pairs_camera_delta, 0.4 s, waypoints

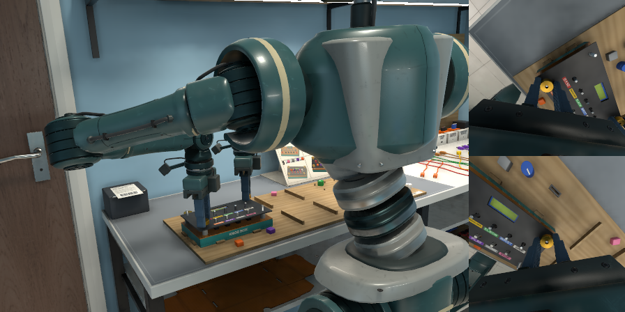R 35 111 1118, 5 97 24, 14 -24 96, 25. L -76 156 955, 6 97 24, 27 -24 93, 25. Base. Camera 448, -6 -97 -24

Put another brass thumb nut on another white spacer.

R: position x=-1 y=+1 z=+1 rotation rx=+3.0 ry=+53.4 rz=+12.9 grip=-25 | L: position x=+1 y=+1 z=+0 rotation rx=+2.9 ry=+53.8 rz=+12.7 grip=-24 | base forward=+0 left=+0 turn_left=+0.0
